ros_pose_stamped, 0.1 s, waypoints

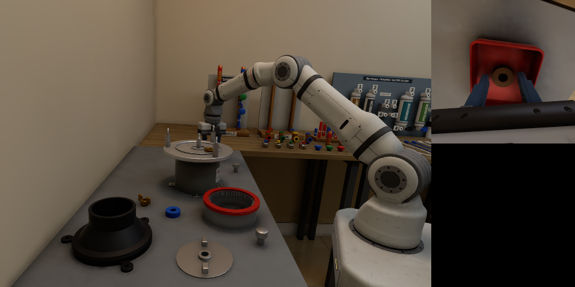R 663 -329 848, 0 0 -100, -72 -69 0, 47. Camera 268 748 1175, 32 -91 -25, -94 -34 6
pose: {position: {x: 0.6635, y: -0.3285, z: 0.8483}, orientation: {x: -0.920, y: 0.393, z: 0.000, w: 0.001}}
gripper: {position: 0.0466}

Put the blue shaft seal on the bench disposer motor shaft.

pose: {position: {x: 0.6634, y: -0.3271, z: 0.8830}, orientation: {x: -0.921, y: 0.389, z: 0.001, w: 0.001}}
